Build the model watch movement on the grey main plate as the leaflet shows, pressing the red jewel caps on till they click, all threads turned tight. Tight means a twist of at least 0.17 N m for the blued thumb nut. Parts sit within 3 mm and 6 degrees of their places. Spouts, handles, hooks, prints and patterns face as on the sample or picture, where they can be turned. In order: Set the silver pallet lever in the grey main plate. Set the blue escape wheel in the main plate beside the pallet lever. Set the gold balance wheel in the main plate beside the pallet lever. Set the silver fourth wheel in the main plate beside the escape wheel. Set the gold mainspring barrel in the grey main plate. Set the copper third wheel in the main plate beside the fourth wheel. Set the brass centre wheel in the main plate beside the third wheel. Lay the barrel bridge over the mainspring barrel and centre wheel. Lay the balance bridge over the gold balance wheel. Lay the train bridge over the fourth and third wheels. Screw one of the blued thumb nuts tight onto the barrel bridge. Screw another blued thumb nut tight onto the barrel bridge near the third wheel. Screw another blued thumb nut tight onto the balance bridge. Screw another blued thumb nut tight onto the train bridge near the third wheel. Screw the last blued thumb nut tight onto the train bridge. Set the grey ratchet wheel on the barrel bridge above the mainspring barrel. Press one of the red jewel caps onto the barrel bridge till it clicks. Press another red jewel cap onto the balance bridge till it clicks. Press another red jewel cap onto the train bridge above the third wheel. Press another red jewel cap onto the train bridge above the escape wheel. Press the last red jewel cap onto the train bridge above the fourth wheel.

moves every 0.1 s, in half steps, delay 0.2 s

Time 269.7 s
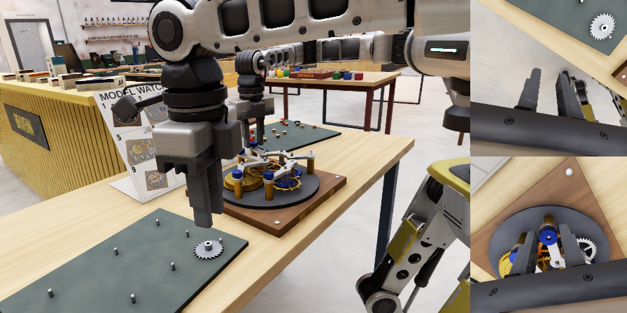C521 R507572451499600500581501559030e554516506 L488555333500600500538500592022e553495304

R500500500501388499500
R500500500500388500500
R500500500500390500500
R500500500500390500500e499494499
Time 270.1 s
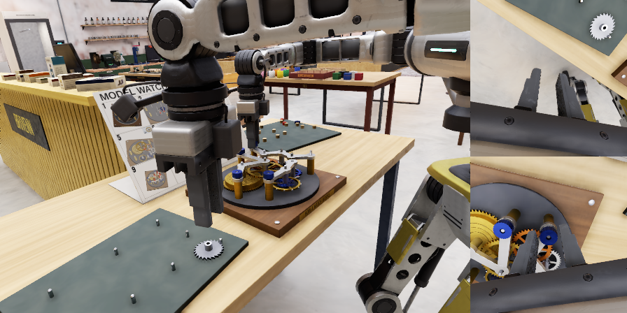C521 R507572451500600500500500600030e554516506 L488555333500600500538500592022e553495304

R500500500500396500500
R500500500500434500500
R500502500500476500500
R500500500
